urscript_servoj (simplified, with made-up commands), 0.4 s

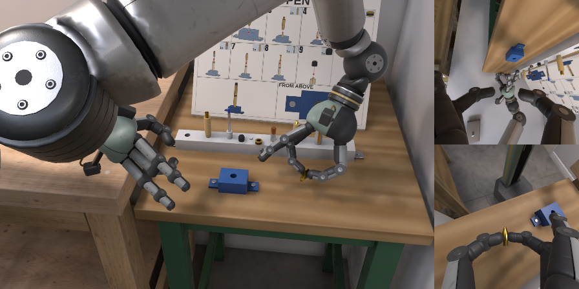R joints -48 123 -10 78 -57 66 29, 306 -564 870, -37 50 -78, 56 79 24, 6, tips 0 -14 130, 23 80 145, 0 9 131, -23 90 140. L joints 77 -5 -94 113 -37 -40 7, 295 -329 954, 15 -81 -57, 99 12 8, 36, tips 0 28 129, 23 -103 129, 0 -26 130, -23 -103 129. Torso joints 691. Base. Camera -276 -383 1405, 79 -3 -61, -6 -100 -4
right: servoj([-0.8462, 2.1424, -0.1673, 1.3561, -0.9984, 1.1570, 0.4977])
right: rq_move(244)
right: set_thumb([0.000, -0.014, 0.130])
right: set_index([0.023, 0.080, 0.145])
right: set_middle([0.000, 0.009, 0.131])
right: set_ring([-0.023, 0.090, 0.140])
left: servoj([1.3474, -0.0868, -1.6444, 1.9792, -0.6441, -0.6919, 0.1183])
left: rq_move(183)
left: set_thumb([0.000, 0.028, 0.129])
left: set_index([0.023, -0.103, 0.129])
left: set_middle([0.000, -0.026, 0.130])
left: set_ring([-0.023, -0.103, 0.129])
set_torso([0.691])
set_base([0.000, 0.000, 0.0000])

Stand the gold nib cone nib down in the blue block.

right: servoj([-0.5649, 2.0764, -0.2826, 1.4911, -0.9744, 1.0955, 0.3172])
right: rq_move(255)
right: set_thumb([0.000, -0.010, 0.127])
right: set_middle([0.000, 0.002, 0.127])
right: set_ring([-0.023, 0.090, 0.139])
left: set_thumb([0.000, 0.027, 0.129])
set_base([0.000, 0.000, 0.0004])
